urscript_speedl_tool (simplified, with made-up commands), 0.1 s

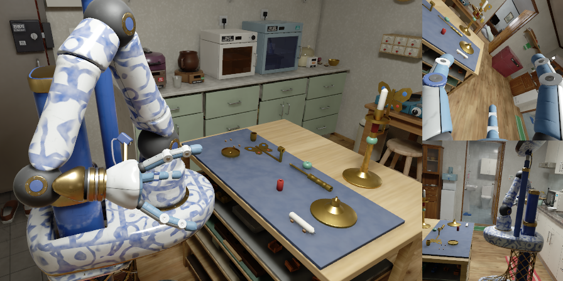R -43 333 508, 94 17 31, 35 -32 -88, 142, tips 0 -82 147, 71 41 147, -71 41 147. Base. Camera 1410, 1 43 90, 100 -2 0

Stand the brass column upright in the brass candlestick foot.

speedl(in_tool([0.158, -0.004, 0.047, -0.09, -0.21, 0.26]), a=5)
rq_move(21)
set_thumb([0.000, 0.048, 0.000])
set_index([-0.038, -0.026, 0.000])
set_middle([0.038, -0.022, 0.000])
set_base([0.000, 0.000, 0.00])
